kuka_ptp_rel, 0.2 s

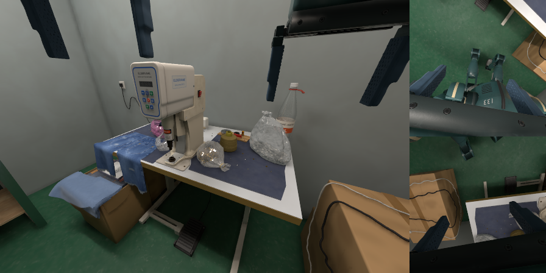R joints 161 27 -116 87 -34 106 -111, 339 -139 1179, 6 -3 -100, 28 96 -1, 110. L joints 167 24 -122 76 -26 115 -134, 316 156 1237, 0 0 -100, 0 -100 0, 110. Torso joints 245. Base. Head 4 25. Camera 121 7 1207, 91 7 -42, 8 -100 0

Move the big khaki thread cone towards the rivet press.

R: PTP_REL {A1 -0.07, A2 1.81, A3 -0.14, A4 2.26, A5 -2.57, A6 -0.31, A7 7.91}
